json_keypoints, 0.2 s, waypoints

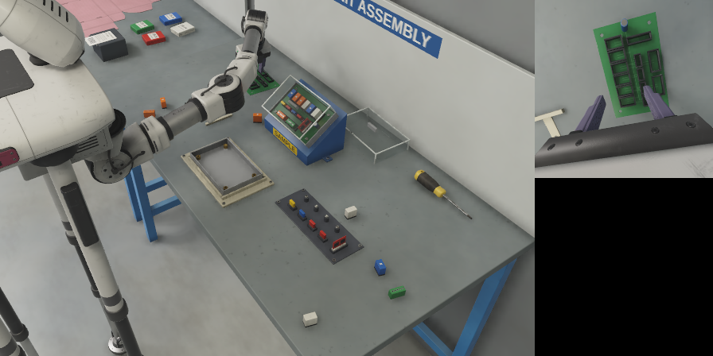R 865 316 56, 3 25 -97, 100 -10 1, 67. Base. Camera 22 -1075 1044, 40 62 -68, 83 -55 -1
{"arm": {"points": [861.0, 286.4, 172.1, 821.1, 320.6, 55.7, 907.9, 312.3, 56.2]}, "base": [0.0, 0.0, 0.000]}

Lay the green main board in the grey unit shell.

{"arm": {"points": [861.8, 285.5, 168.4, 821.9, 319.5, 52.0, 908.8, 311.1, 52.5]}}
